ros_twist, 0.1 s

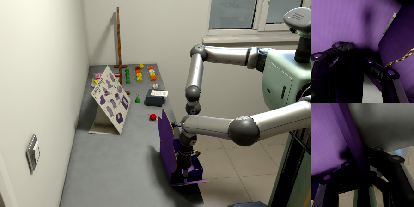R 485 -145 38, 9 -2 -100, -20 -98 0, 14, tips 0 -15 145, 23 10 147, 0 17 147, -23 -3 137. L 561 72 20, 11 -3 -99, -36 93 -6, 0, tips 0 -1 141, 23 -24 145, 0 -16 146, -23 -20 146. Base. Camera 805 1051 981, -11 -86 -49, -99 12 1

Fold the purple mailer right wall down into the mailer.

right_twist: {linear: {x: 0.000, y: 0.000, z: 0.000}, angular: {x: 0.00, y: 0.00, z: 0.00}}
right_gripper: {position: 0.000}
right_thumb: {thumb_x: 0.000, thumb_y: 0.000, thumb_z: 0.000}
right_index: {index_x: 0.000, index_y: -0.015, index_z: 0.006}
right_middle: {middle_x: 0.000, middle_y: 0.000, middle_z: 0.000}
right_ring: {ring_x: 0.000, ring_y: 0.000, ring_z: 0.000}
left_twist: {linear: {x: 0.000, y: 0.000, z: 0.000}, angular: {x: 0.00, y: 0.00, z: 0.00}}
left_gripper: {position: 0.000}
left_thumb: {thumb_x: 0.000, thumb_y: 0.000, thumb_z: 0.000}
left_index: {index_x: 0.000, index_y: 0.000, index_z: 0.000}
left_middle: {middle_x: 0.000, middle_y: 0.000, middle_z: 0.000}
left_ring: {ring_x: 0.000, ring_y: 0.000, ring_z: 0.000}
cmd_vel: {linear: {x: 0.000, y: 0.000}, angular: {z: 0.00}}
